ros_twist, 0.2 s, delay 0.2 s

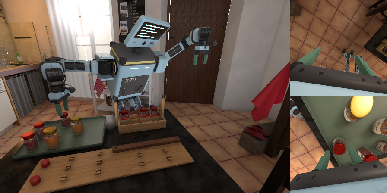R 271 -566 848, -1 0 -100, 86 -51 -1, 56. L 465 367 1080, 0 0 -100, 0 -100 0, 110. Base. Camera 1091 -543 1172, -79 51 -33, 55 84 -1

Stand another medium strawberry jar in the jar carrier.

right_twist: {linear: {x: 0.001, y: -0.007, z: -0.022}, angular: {x: 0.05, y: 0.01, z: 0.01}}
right_gripper: {position: 0.016}
left_twist: {linear: {x: 0.000, y: 0.000, z: 0.000}, angular: {x: 0.00, y: 0.00, z: 0.00}}
left_gripper: {position: 0.110}
cmd_vel: {linear: {x: 0.000, y: 0.000}, angular: {z: 0.00}}
